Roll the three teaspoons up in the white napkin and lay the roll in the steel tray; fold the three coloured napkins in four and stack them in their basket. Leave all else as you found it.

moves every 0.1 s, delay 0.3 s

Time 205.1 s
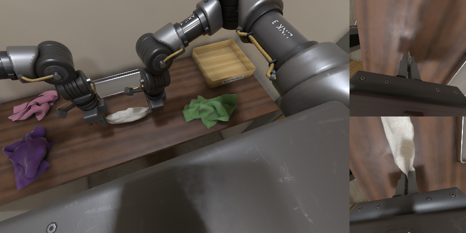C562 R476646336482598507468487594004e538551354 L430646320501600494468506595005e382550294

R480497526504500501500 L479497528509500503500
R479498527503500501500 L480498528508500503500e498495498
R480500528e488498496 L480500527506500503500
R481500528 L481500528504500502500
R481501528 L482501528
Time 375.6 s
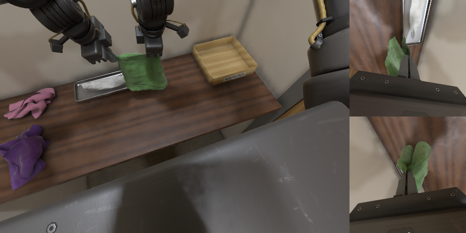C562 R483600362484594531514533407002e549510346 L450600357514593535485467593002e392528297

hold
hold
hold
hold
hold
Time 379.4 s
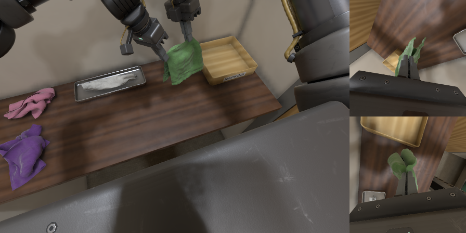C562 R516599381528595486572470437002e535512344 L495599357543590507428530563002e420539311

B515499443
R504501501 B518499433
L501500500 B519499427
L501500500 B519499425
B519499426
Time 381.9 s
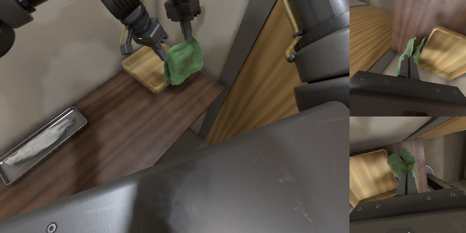C562 R516599381528595486572470437002e535512344 L495599356543590507428530563002e420539310

hold
hold
hold
R503503498 L502503498
R505506497 L505506497
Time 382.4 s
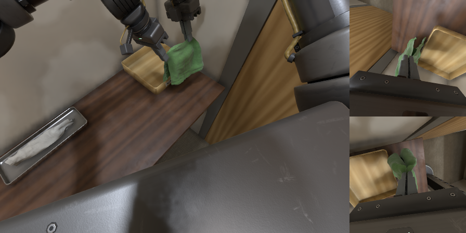C562 R516599381528595486572470437002e535512344 L495599357543590507428530563002e420539310

R509511495500501499500 L508511496499501500500
R510515495 L509515496
R509519496 L507518497499501499500
R505519498500501500500 L504519498499501499500
R500519501 L499520501
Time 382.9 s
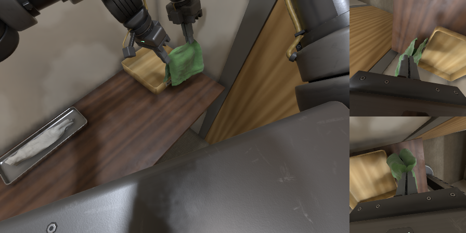C562 R519604380528595486571469437002e539513346 L498604355543590506429530563002e421542311

R496519503501500500500 L496520503500501501500
R494519506 L493519506
R492518507502500500500 L492518507501500502500
R490517508502500502500 L490517508501500502500
R489516509503500503500 L489516509502500503500
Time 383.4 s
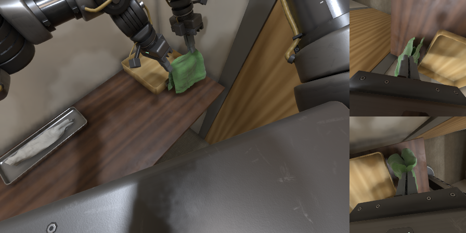C562 R520613380528595486571469436002e539520348 L498613356544590505430531564002e422548312

R489515511503500503500 L488514511502500504500
R488514512503500503500 L488513511502500504500
R487513512503500503500 L486512512502500504500
R486512512503500503500 L486512512503501504500
R486511512503500503500 L486511512503501504500
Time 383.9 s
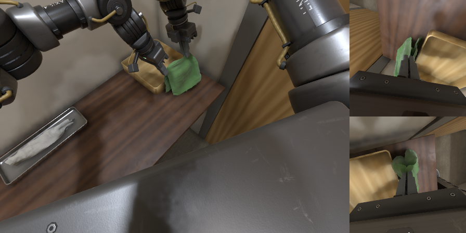C562 R514621385525596489572474435002e535527350 L493621361539592507428526565002e423551312

R486511512503500503500 L486512512502500503500
R486511513503500504500 L487512512502500504500
R487513512503500505500 L487512512503500505500
R487513512504500505500 L487512512504500506500
R487513512505500506500 L486513512504500506500
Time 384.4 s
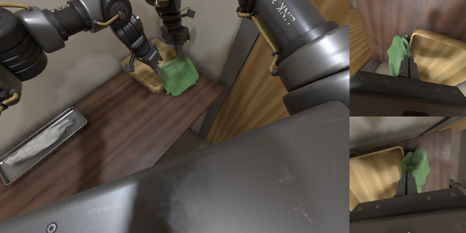C562 R507627391520598494573481434002e530534350 L485627367534594510427519566002e425553312

R486512513505500507500 L486513512504500506500
R486513513505500507500 L486513512504500507500
R486513513505500506500 L486513512504500507500
R486513513505500506500 L486512512505500507500
R486513512505500507500 L485512513505500507500
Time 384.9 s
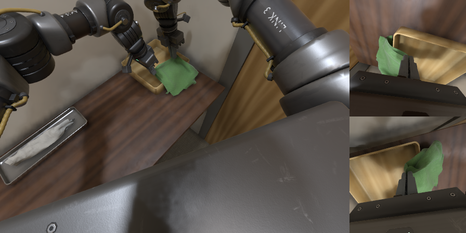C562 R500634397510600501574493433002e530540351 L478634373524596516426507567002e429554313

R486512513505500507500 L486511513505500507500
R486511513505500507500 L486511513504500507500
R485510514505500506500 L486511513504500507500
R484510514505500506500 L485510513505499507500
R484509514506500507500 L484509514506499507500
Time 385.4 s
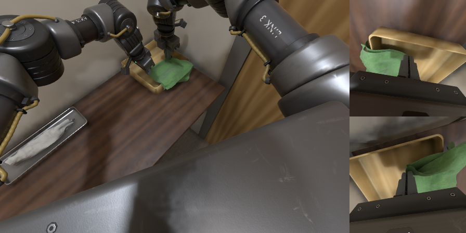C562 R493641405497599510574508433002e531546352 L471641381511596524427492567002e433557313

R484508513506500507500 L484508514506500507500e507501500
R485508514506500507500 L484508514506500508500e509503500
R484508515506500507500 L484506515506500508500
R484507515506500507500 L483507514505499507500
R483506515506500507500 L483507514505500507500
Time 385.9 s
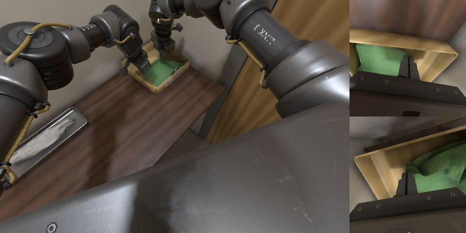C562 R485645411487598518572521434002e530553351 L464646387500595532428478566002e437559313

R484506514506500507500 L484506514505500507500
R487505511505500506500 L488503512505500506500
R491502509504500504500 L491503508504500504500
R495501505 L495501504502500502500
R497500502501500501500 L497500502
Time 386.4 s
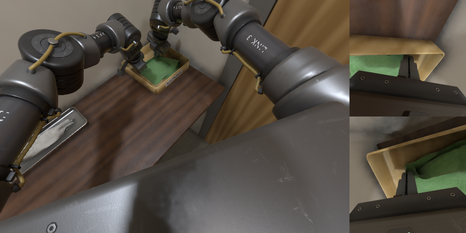C562 R477649418476593527569536437002e528561350 L455649394489591540431464563002e443564313

R499500500
hold
hold
hold
R501495498 L501495498
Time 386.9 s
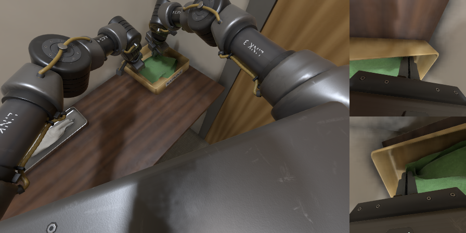C562 R475650420473592530568540438002e527562350 L453649396486590542432460562002e443565312

R503489497499500499500 L503489497499500499500
R506481496498500498500 L505481495498500498500
R507477494498500497500 L507477493498500497500
R508473493498500496500 L507473493498500497500
R508474492497500496500 L509475492498500496500
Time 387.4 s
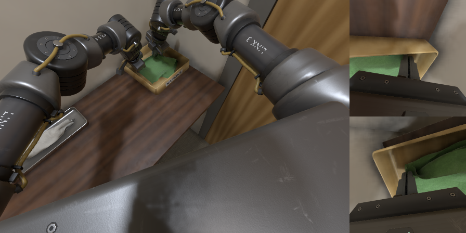C563 R476647420474592529568539438002e529558351 L454647395487590542432461562002e441562313

R508474492497500497500 L509475492498500496500
R509474492497500497500 L509476492499500495500
R510474491498500496500 L509476492499501495500
R510475491498500496500 L510476491499501495500
R510476490498500496500 L510476491499501495500
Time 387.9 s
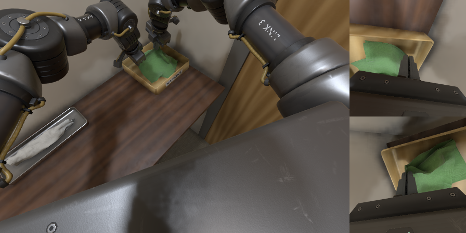C562 R480634416480595525570532436002e533544352 L459634392493592539430468563002e434551313

R510475490498500496500 L511476490500501495500
R511475490498501496500 L510477490500501495500
R510475491498501496500 L511478490499501494500
R510475491498500495500 L510481491499501494500
R510475491498500495500 L510483491500501494500
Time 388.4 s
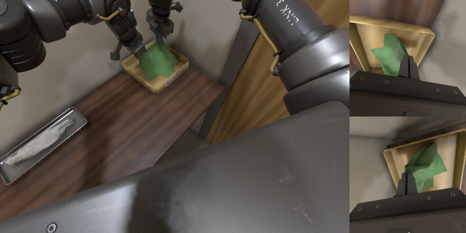C562 R485621411486596522572525436002e536532351 L464621387502592539428474565002e427543312

R509475492499501495500 L509487492502501493500
R507476492501501494500 L508489494504501491500
R506476493502501493500 L508490495505502490500
R505477493502501492500 L506491496506502489500e470505492
R504477493502501493500 L506491496507502489500e470506491
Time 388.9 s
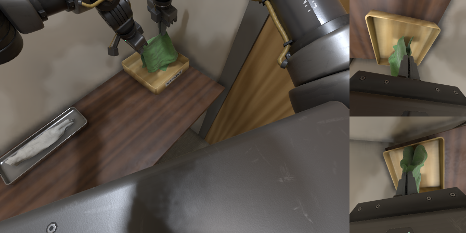C562 R490608407494598520573518434002e536521348 L469613383513591539427482566002e418541310

R503477492503500493500 L506492496508501488500e470510491
R503478492503500493500 L507492496508501488500
R502479492502501493500 L507493496507502488500
R502481492502501493500 L506494496507502489500
R502482492503501493500 L506495497508502489500
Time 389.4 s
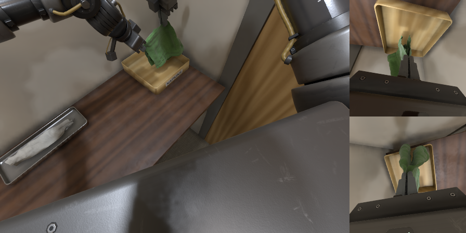C562 R493596403506597525574512434002e532512343 L472608381531581549425488566002e404545306

R503483492503501492500 L507496497508501489500
R502484491504501493500 L507497497508501489500
R501486491504500493500 L507498497509501489500
R502486491505500493500 L507498497509501489500
R502487492505500493500 L507497498509501490500
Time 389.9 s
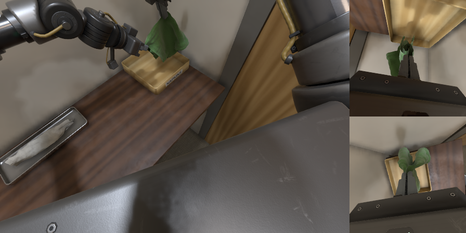C562 R494587399519594529574506433002e525507337 L476605379546567558425494566002e393555301

R501487491506501494500 L508498498509501490500
R501488490505501494500 L508499499510500490500
R500488489505500493500 L509499499510500490500e494528490
R500489490505500493500 L508499499509500490500e497527491
R499490489506500493500 L508500499509501490500e499527491
